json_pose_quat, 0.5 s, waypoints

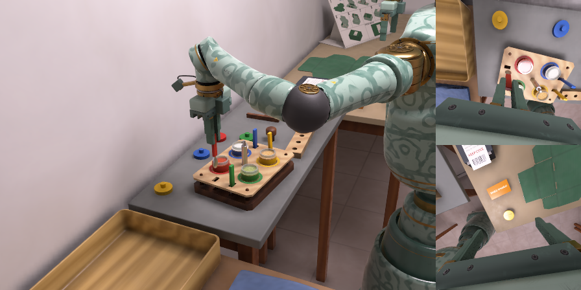R 382 -400 224, 0 0 -100, 14 -99 0, 110. L 398 524 170, 0 0 -100, 14 -99 0, 13. Base. Camera -338 1256 705, 62 -63 -47, -73 -68 -5
{"right": {"position": [0.382, -0.400, 0.224], "rotation": [0.002, 0.997, 0.072, 0.000], "gripper": 0.110}, "left": {"position": [0.398, 0.524, 0.170], "rotation": [0.001, 0.997, 0.072, -0.001], "gripper": 0.013}, "base": [0.000, 0.000, 0.000]}

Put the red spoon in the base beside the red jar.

{"left": {"position": [0.398, 0.527, 0.145], "rotation": [-0.002, 0.997, 0.072, 0.001], "gripper": 0.007}}
